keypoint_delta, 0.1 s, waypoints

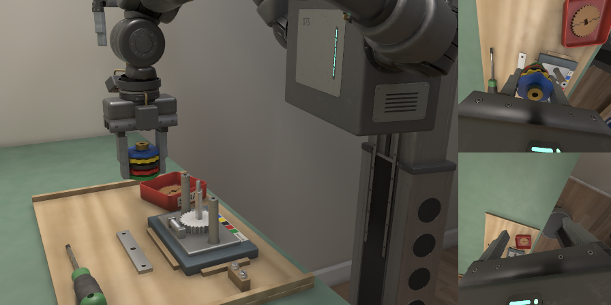R -257 71 1119, 0 100 0, 49 0 87, 110. L -145 258 732, -1 100 0, 89 1 46, 52. Camera 1239, 0 30 95, 100 0 0

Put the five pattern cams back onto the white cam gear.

R500500500 L561475481492499496509500506
